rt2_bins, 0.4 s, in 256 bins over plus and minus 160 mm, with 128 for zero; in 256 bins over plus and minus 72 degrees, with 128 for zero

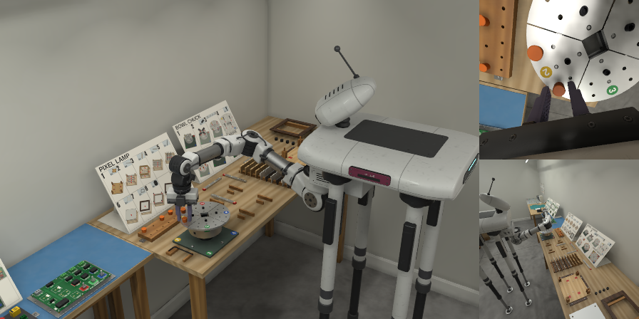R 645 317 991, 0 0 -100, -88 -48 0, 30. Base. Camera -488 1559 2063, 51 -73 -45, -82 -57 -2

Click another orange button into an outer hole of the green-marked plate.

0 130 129 146 128 128 128 185 128 128 128
